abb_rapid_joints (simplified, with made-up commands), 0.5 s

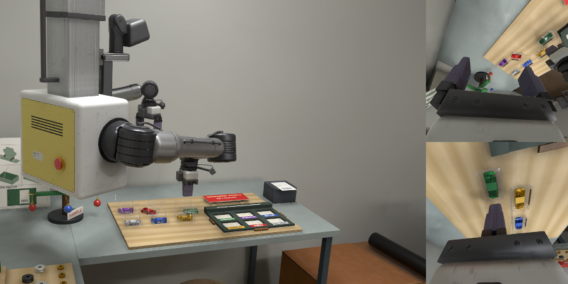R joints 82 8 -104 72 87 -74 -84, 568 14 862, 0 0 -100, -50 -87 0, 0. L joints 86 43 -72 87 87 -105 44, 586 272 1086, 0 0 -100, 0 -100 0, 94. Torso joints 327. Base. Camera -846 -1172 1493, 78 59 -22, 61 -79 7
T_ROB_R: MoveAbsJ [82.5,8.0,-104.0,72.5,87.1,-73.7,-84.3], v10, fine, tool0;
T_ROB_R: g_MoveTo 0.0;
T_ROB_L: MoveAbsJ [86.4,42.7,-72.5,87.2,86.5,-104.9,43.6], v10, fine, tool0;
T_ROB_L: g_MoveTo 94.0;
Set_torso [327.4];
Set_base [0.0,0.0,0.0];

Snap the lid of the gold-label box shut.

T_ROB_R: MoveAbsJ [82.9,8.5,-103.9,78.2,85.8,-74.2,-79.1], v60, fine, tool0;
